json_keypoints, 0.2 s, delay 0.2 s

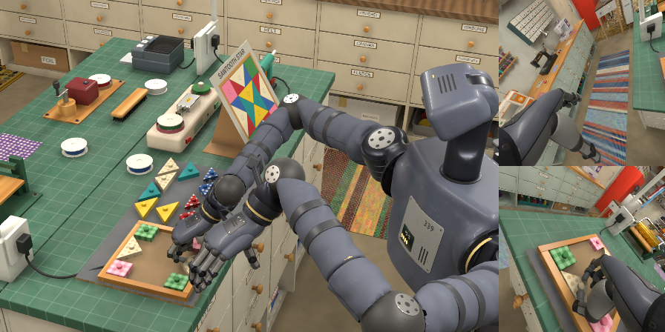R 509 -366 887, 0 0 -100, 99 -17 0, 9, tips 18 30 106, 18 64 108, 7 45 63, -10 43 56, -22 41 51. L 537 -7 1171, 0 0 -100, -100 0 0, 96, tips 15 12 123, 21 -106 124, 4 -106 125, -13 -107 122, -28 -104 102. Camera 851 926 2064, -30 -78 -56, -94 35 1
{"right": {"points": [508.9, -365.7, 1007.4, 494.2, -363.3, 887.4, 523.0, -368.2, 887.4], "thumb": [17.6, 30.0, 106.2], "index": [17.6, 63.6, 107.9], "middle": [6.6, 44.7, 62.9], "ring": [-9.7, 42.6, 56.4], "little": [-22.1, 40.6, 51.3]}, "left": {"points": [536.7, -7.1, 1290.9, 478.6, -7.1, 1170.9, 594.6, -7.0, 1170.8], "thumb": [15.1, 12.0, 123.1], "index": [21.1, -105.7, 124.2], "middle": [4.0, -106.2, 125.3], "ring": [-12.5, -106.9, 121.6], "little": [-28.1, -104.4, 102.2]}}

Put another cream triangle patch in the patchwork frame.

{"right": {"points": [506.1, -393.6, 1038.7, 490.8, -390.0, 918.7, 521.4, -397.4, 918.7], "thumb": [17.6, 27.8, 106.1], "index": [17.6, 65.0, 107.9], "middle": [6.6, 42.9, 72.8], "ring": [-9.7, 40.9, 62.0], "little": [-21.6, 39.3, 58.3]}, "left": {"points": [536.5, -6.9, 1291.0, 478.5, -7.0, 1171.0, 594.5, -6.9, 1171.0]}}
